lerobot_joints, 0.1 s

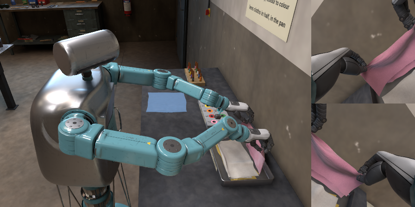R joints 87 15 -87 58 25 -47 69, 757 -106 151, 43 0 -90, 90 0 43, 0, tips 15 35 124, 22 48 125, 5 47 124. L joints 83 13 -80 61 20 -53 67, 744 84 150, 43 0 -90, -90 0 -43, 0, tips 17 -53 122, 21 -68 124, 4 -62 125. Torso joints 313. Base. Camera 315 -850 846, 1 85 -52, 100 -2 -3
{"right_j1.pos": 86.7, "right_j2.pos": 14.9, "right_j3.pos": -86.8, "right_j4.pos": 58.0, "right_j5.pos": 25.2, "right_j6.pos": -46.7, "right_j7.pos": 69.1, "right_grip.pos": 0, "right_thumb_x.pos": 15.3, "right_thumb_y.pos": 34.5, "right_thumb_z.pos": 124.1, "right_index_x.pos": 21.7, "right_index_y.pos": 47.7, "right_index_z.pos": 124.8, "right_middle_x.pos": 4.6, "right_middle_y.pos": 47.3, "right_middle_z.pos": 124.4, "left_j1.pos": 82.6, "left_j2.pos": 13.4, "left_j3.pos": -79.7, "left_j4.pos": 61.4, "left_j5.pos": 19.6, "left_j6.pos": -52.5, "left_j7.pos": 67.4, "left_grip.pos": 0, "left_thumb_x.pos": 16.5, "left_thumb_y.pos": -53.2, "left_thumb_z.pos": 121.9, "left_index_x.pos": 20.9, "left_index_y.pos": -68.3, "left_index_z.pos": 124.4, "left_middle_x.pos": 3.8, "left_middle_y.pos": -62.2, "left_middle_z.pos": 124.7, "t1.pos": 313.2, "forward.pos": 0.0, "left.pos": 0.0, "turn_left.pos": 0.0}

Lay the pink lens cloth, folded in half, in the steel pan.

{"right_j1.pos": 85.0, "right_j2.pos": 14.9, "right_j3.pos": -87.1, "right_j4.pos": 58.0, "right_j5.pos": 22.3, "right_j6.pos": -46.0, "right_j7.pos": 71.0, "right_grip.pos": 0, "right_thumb_x.pos": 16.0, "right_thumb_y.pos": 43.7, "right_thumb_z.pos": 121.7, "right_index_x.pos": 19.9, "right_index_y.pos": 41.4, "right_index_z.pos": 122.6, "right_middle_x.pos": 4.7, "right_middle_y.pos": 44.9, "right_middle_z.pos": 123.1, "left_j1.pos": 81.6, "left_j2.pos": 13.4, "left_j3.pos": -81.5, "left_j4.pos": 60.9, "left_j5.pos": 18.0, "left_j6.pos": -51.0, "left_j7.pos": 70.0, "left_grip.pos": 0, "left_thumb_x.pos": 15.7, "left_thumb_y.pos": -56.0, "left_thumb_z.pos": 120.4, "left_index_x.pos": 20.9, "left_index_y.pos": -67.0, "left_index_z.pos": 124.1, "left_middle_x.pos": 4.0, "left_middle_y.pos": -60.2, "left_middle_z.pos": 123.9, "t1.pos": 313.4, "forward.pos": 0.0, "left.pos": 0.0, "turn_left.pos": 0.0}
